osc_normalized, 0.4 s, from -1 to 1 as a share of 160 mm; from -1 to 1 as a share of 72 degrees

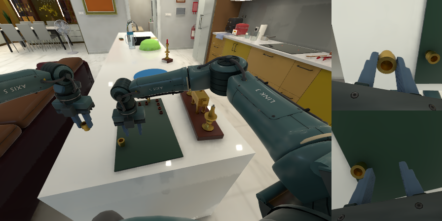R 508 -48 78, 7 -2 -100, -22 -97 1, 42. L 575 125 126, 1 0 -100, -37 -93 0, 29. Base. Head -22 38. Camera 110 -32 489, 73 -29 -62, -37 -93 0

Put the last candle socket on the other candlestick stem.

[0.060, 0.313, -0.080, 0.008, 0.055, 0.115, 0.23, -0.022, 0.355, 0.224, 0.000, 0.004, 0.192, 1.00, 0.000, 0.000, 0.000, 0.000, 0.000]
